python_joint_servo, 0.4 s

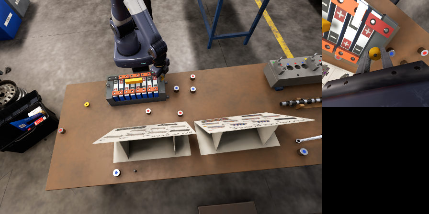R joints -33 27 109 0 44 164, 355 194 986, 0 0 -100, -75 66 0, 27. Torso joints 578. Base. Camera 925 194 1756, -44 -2 -90, 8 99 -7
arm.servo_j([-0.577, 0.472, 1.897, 0.006, 0.769, 2.864])
arm.gripper.move(0.027)
torso.move(0.578)
base.move(0.000, 0.000, 0.000)

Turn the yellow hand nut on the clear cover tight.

arm.servo_j([-0.578, 0.473, 1.898, 0.001, 0.767, 1.989])
arm.gripper.move(0.042)
